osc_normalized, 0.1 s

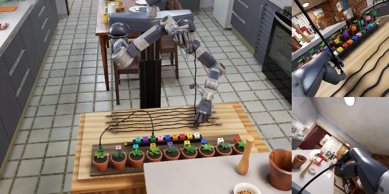R 611 103 537, 75 13 -65, 64 11 76, 0, tips 16 38 125, 24 50 124, 7 55 126, -10 41 58, -22 41 52. L 555 194 62, 15 -27 -95, -92 31 -24, 18, tips 15 -30 124, 24 -63 125, 6 -63 125, -10 -41 65, -22 -40 59. Base. Camera 1816 -194 1125, -82 7 -56, 9 100 -2

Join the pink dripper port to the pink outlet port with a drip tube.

[0.000, 0.000, 0.000, 0.000, 0.000, 0.000, 1.00, 0.000, 0.000, 0.000, 0.000, 0.000, 0.000, 0.000, 0.000, 0.000, 0.000, 0.000, 0.000, 0.000, 0.000, 0.000, 0.000, 0.000, 0.000, 0.000, 0.000, 0.000, 0.78, 0.000, -0.007, 0.000, 0.000, 0.010, 0.000, 0.000, 0.012, 0.000, 0.000, 0.000, 0.000, 0.000, 0.000, 0.000, 0.000, 0.000, 0.000]
